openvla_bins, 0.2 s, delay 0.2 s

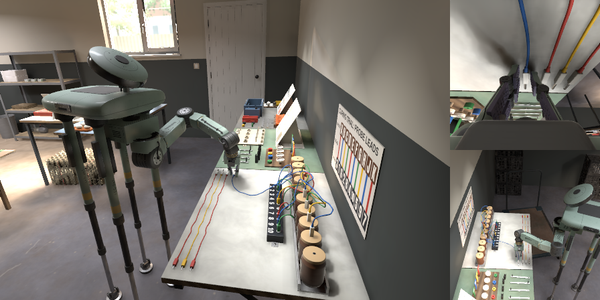R 50 122 1441, 10 69 72, -99 -2 15, 20. Base. Camera 1501, -3 -93 -38

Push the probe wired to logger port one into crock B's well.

128 128 128 128 128 128 0 128 128 128
